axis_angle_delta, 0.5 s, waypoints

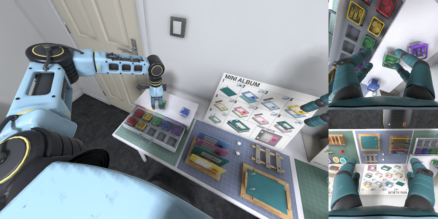R 357 -220 1231, 0 0 -100, 0 100 0, 112, tips 19 -66 131, 19 66 131, -19 66 131, -19 -66 131. L 476 259 926, -1 0 -100, 87 50 -1, 49, tips 19 32 130, 19 -32 131, -19 -33 131, -19 33 131. Base. Head 27 52. Camera 120 34 1404, 55 28 -79, 45 -89 0

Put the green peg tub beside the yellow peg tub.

right position: 0.0 0.0 0.0; rotation: 0.92 -0.39 0.08 0.1; index: 0.0 0.0 0.0; middle: 0.0 0.0 0.0; ring: 0.0 0.0 0.0
left position: 3.5 -1.4 0.0; rotation: 0.00 -0.03 -1.00 18.5; gripper: 4.9; thumb: 0.0 0.0 0.0; index: 0.0 0.0 0.0; middle: 0.0 0.0 0.0; ring: 0.0 0.0 0.0
base: 0.0 0.0 0.0
